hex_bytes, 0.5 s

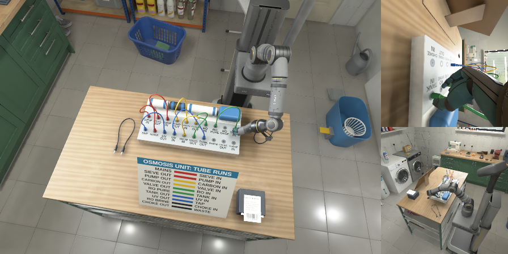R 272 1114 550, -20 82 53, -94 0 -35, 17, tips 13 18 104, 13 61 105, 5 36 62. Base. Camera 1191, 2 89 45, 100 -2 0

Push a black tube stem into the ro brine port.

8558833F6800D449CCC8A800800800800800800800800800800800800
